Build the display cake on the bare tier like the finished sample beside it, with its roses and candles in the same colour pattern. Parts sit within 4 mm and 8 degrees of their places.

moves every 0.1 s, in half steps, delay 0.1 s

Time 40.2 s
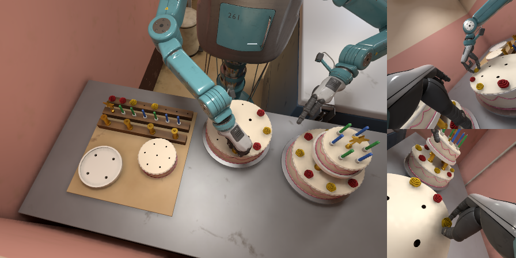C563 R533681323500600500571500430011t515528624i515564625m507545564e476629399 L587663347465588468552547572071t515512623i515396624m506456575e676638421

Rt500501500i500500501
Rt500499500i500501500
R500500500t500499500i500502500
R498490500t500498500i500502500
R496476502t500498500i500503500
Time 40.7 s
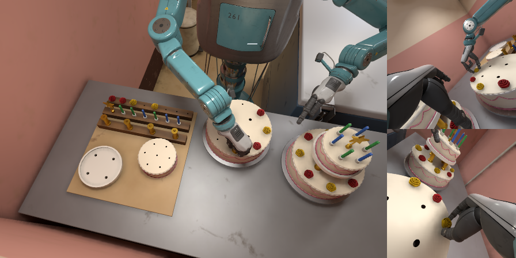C563 R533680323500600500571500430015t515526624i515566625m507545564e475629399 L587663347465588468552547572071t515512623i515396624m506456575e676638421

R481462511t500494500i500507500m500500502
R460460523m500500506
R433476535t500496500e418488524
R416494548m500500506e403496537
R406504555m500499505e400502549
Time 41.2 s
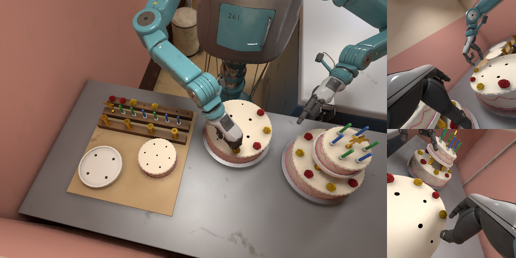C563 R520673330500600499571500430023t515520624i515573625m507544570e459626404 L586663347465588468552547572071t515512623i515396624m506456575e676638421

R404504555m500499504
R404504555
R404504555
R404506555
R404504555m500500501
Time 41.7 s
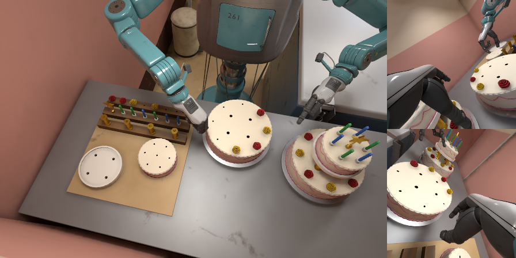C563 R494674345500600499571500430023t515520624i515573625m507543573e436627421 L586663347465588468552547572071t515512623i515396624m506456575e676638421

R404506555e441494572
R404504553e447490574
R404504553e455492575
R404504555e461492575
R404506555
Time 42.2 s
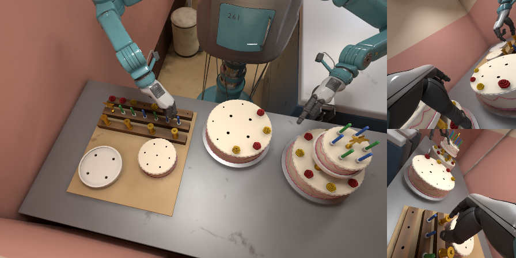C563 R468675360500600499571500430023t515520624i515573625m507543574e422625441 L587663347465588468552547572071t515512623i515396624m506456575e676638421

R404506553
R404504553
R402504555
R402504555
R406506553
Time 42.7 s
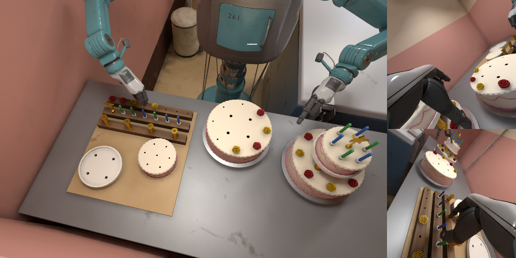C563 R442677375500600500571500430023t515520624i515573625m507543574e416623460 L586663347465588468552547572071t515512623i515396624m506456575e676638421

R412504550
R421504544
R442502532
R465502520
R483502509
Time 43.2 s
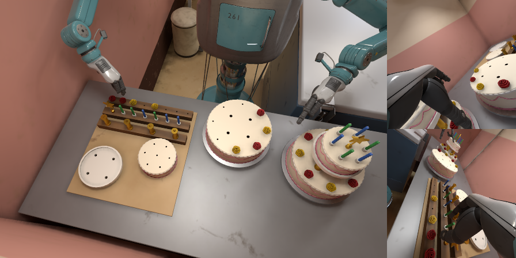C563 R425678385500600500571500430023t515520624i515573625m507543574e415621469 L586663347465588468552547572071t515512623i515396624m506456575e676638421

hold
R500500500
R502500500500498500500
hold
hold
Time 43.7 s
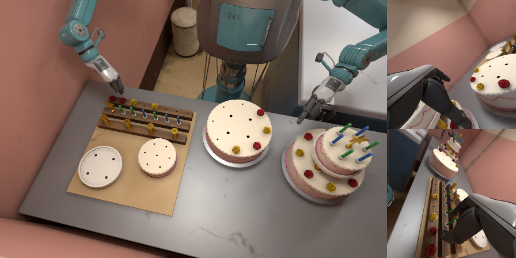C563 R424678385500600500572500430023t515520624i515573625m507543574e415621469 L587663347465588468552547572071t515512623i515396624m506456575e676638421

R500510500
R500526500
R498550500500502500500
R498568502
R500572500
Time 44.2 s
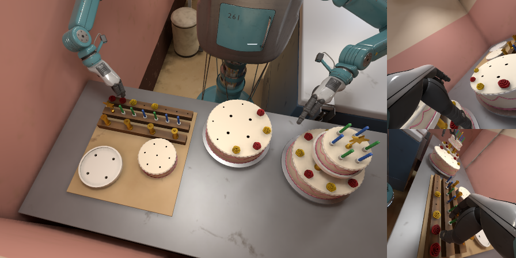C563 R424687385500600500571500430023t515520624i515573625m507543574e416623468 L587663347465588468552547572071t515512623i515396624m506456575e676638421

R500562500t500503500i500497500e503514488
R500544500t500509500i500491500e501508486
R500528500t500512500i500488500
R500514500t500512500i501488500
Rt500502499i500497499
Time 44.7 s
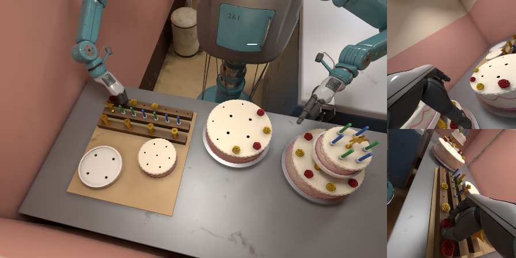C563 R424698385500600500571500430012t515528625i515565626m507543574e416626465 L587663347465588468552547572071t515512623i515396624m506456575e676638421

Rt501506497i501493497m500500498
R500504502502500500500t501511496i502488495m500500497
Rt501512496
R500498500t501513497i502488497m500500497
R500488500m500500497
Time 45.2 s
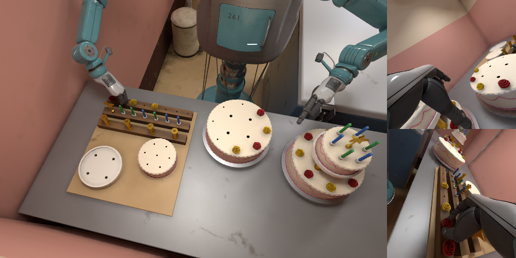C563 R424698385500600500571500430011t515528624i515564625m507544571e416626465 L587663347465588468552547572071t515512623i515396624m506456575e676638421

R500472500m500500497
R500450500t502512497m500500497
R500430500
R502412498m500500497
R506402496
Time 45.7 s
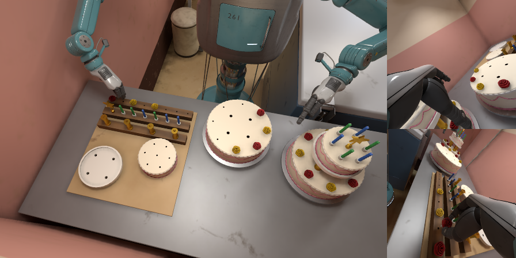C563 R424683385500600500571500430011t515528624i515565625m507544567e415622468 L586663347465588468552547572071t515512623i515396624m506456575e676638421

R525408486m500500497
R546424475
R571454461
R588478452m500501498
R596492447e508508442
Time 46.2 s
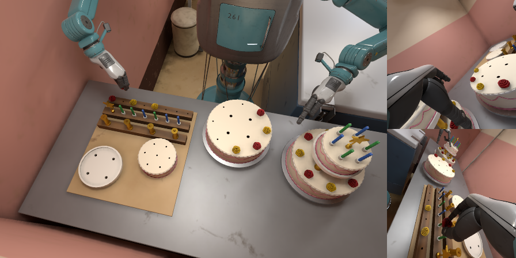C563 R435667379500600501571501430011t515528624i515565625m507544564e415619465 L587663347465588468552547572071t515512623i515396624m506456575e676638421

R596498447e510506441
R596500447e515508435
R596502449e519510431
R598500449e523508431
R596500449
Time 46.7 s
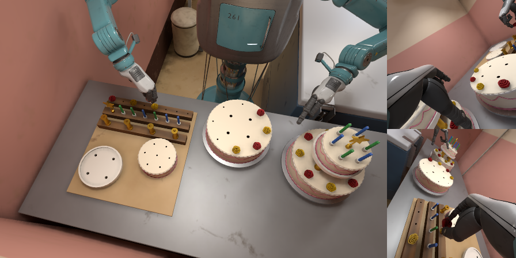C563 R464666363500600501571501430011t515528624i515565625m507545562e420622445 L586663347465588468552546572071t515512623i515396624m506456575e676638421

R596500447
R596500447
R596500449
R596500449
R596500449e559496428
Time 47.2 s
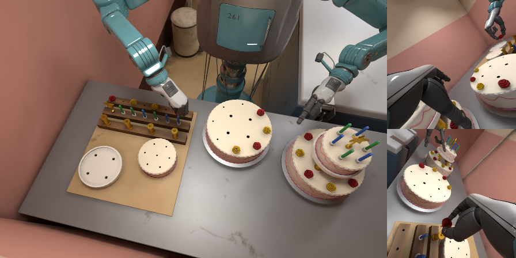C563 R489666349500600501571501430011t515528624i515565625m507545562e432624424 L586663347465588468552546572071t515512623i515396624m506456575e676638421

R596500447e565494430
R596500447e571496435
R592502450e572500441
R577508457e565502455
R558518468e552506468
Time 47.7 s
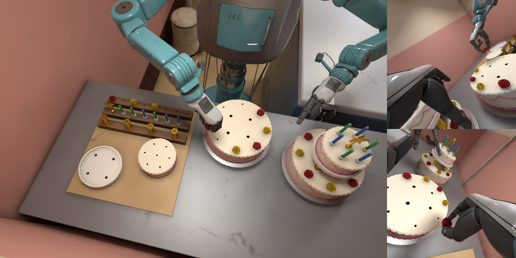C563 R514667336500600501571501430011t515528624i515565625m507545562e451623407 L587663347465588468552546572071t515512623i515396624m506456575e676638421

R533526482
R513526493
R502516498
hold
hold
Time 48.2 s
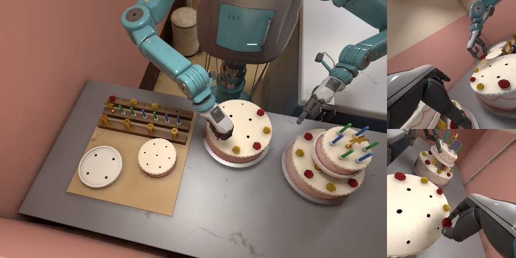C563 R518672334500600500571500430011t515528624i515565625m507545562e455626405 L587663347465588468552547572071t515512623i515396624m506456575e676638421

hold
R498506502
R498512504
R498518502
R498520502
R500522500
